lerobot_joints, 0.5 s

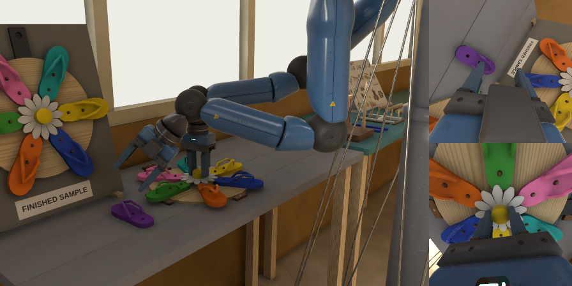R joints -49 40 45 0 -84 130, 454 218 41, 0 0 -100, 99 16 0, 37. L joints 42 -10 119 0 -67 80, 400 505 121, 49 44 -75, 66 37 65, 69. Torso joints 724. Base. Camera -380 1078 461, 64 -72 -27, -75 -67 -1
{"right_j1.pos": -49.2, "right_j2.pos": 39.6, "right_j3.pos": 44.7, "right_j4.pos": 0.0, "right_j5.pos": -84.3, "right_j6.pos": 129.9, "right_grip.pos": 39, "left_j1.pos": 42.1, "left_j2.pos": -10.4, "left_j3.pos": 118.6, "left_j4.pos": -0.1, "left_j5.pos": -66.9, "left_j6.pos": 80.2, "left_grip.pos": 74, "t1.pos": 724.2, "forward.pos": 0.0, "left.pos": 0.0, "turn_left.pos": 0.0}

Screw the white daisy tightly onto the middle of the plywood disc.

{"right_j1.pos": -49.2, "right_j2.pos": 39.7, "right_j3.pos": 44.7, "right_j4.pos": 0.0, "right_j5.pos": -84.4, "right_j6.pos": 165.3, "right_grip.pos": 51, "left_j1.pos": 42.1, "left_j2.pos": -10.4, "left_j3.pos": 118.6, "left_j4.pos": -0.2, "left_j5.pos": -66.9, "left_j6.pos": 80.2, "left_grip.pos": 74, "t1.pos": 724.2, "forward.pos": 0.1, "left.pos": -0.1, "turn_left.pos": 0.0}
